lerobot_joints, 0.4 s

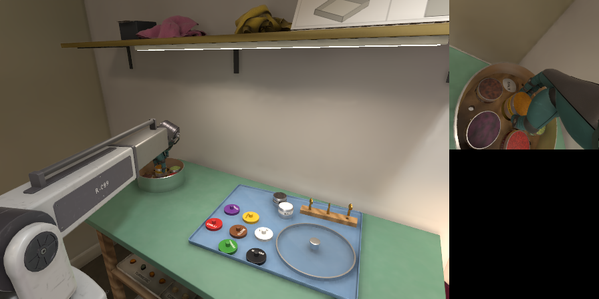R joints -7 86 216 30 -63 -55, 793 184 69, 0 0 -100, 59 81 0, 45, tips 15 14 122, 24 74 123, 6 74 123, -8 28 64, -17 31 56. Torso joints 654. Base. Camera -137 -440 586, 88 29 -38, 31 -95 -3
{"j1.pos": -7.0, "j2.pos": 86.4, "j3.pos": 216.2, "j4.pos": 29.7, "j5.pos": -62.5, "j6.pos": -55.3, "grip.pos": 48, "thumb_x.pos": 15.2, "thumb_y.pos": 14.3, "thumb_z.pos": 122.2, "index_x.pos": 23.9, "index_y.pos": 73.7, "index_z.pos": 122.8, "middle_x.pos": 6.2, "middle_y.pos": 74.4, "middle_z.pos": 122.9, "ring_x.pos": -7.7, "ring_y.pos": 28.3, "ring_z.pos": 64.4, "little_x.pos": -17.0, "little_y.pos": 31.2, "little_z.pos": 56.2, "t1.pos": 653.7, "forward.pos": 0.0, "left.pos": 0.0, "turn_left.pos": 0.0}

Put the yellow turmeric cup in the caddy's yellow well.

{"j1.pos": -7.0, "j2.pos": 84.8, "j3.pos": 218.2, "j4.pos": 30.1, "j5.pos": -61.2, "j6.pos": -56.2, "grip.pos": 32, "thumb_x.pos": 16.3, "thumb_y.pos": 33.5, "thumb_z.pos": 118.1, "index_x.pos": 22.8, "index_y.pos": 63.1, "index_z.pos": 121.1, "middle_x.pos": 6.0, "middle_y.pos": 62.5, "middle_z.pos": 119.9, "ring_x.pos": -7.8, "ring_y.pos": 28.3, "ring_z.pos": 63.4, "little_x.pos": -16.6, "little_y.pos": 31.3, "little_z.pos": 56.8, "t1.pos": 653.8, "forward.pos": 0.0, "left.pos": 0.0, "turn_left.pos": 0.0}
